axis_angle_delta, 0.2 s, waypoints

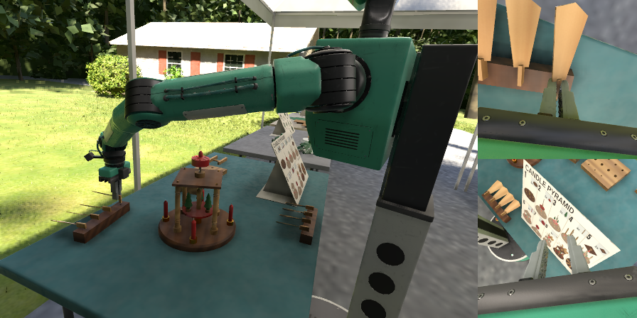R 363 -486 427, 20 59 -78, 95 -32 1, 28. L 738 364 69, 1 0 -100, 39 -92 0, 5. Base. Camera -106 807 515, 55 -78 -30, -80 -59 8

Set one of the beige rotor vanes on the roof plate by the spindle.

right position: 0.0 0.0 0.0
left position: -0.7 -0.3 2.6; rotation: -0.01 0.02 -1.00 4.3; gripper: 0.0
base: 0.0 0.0 0.0
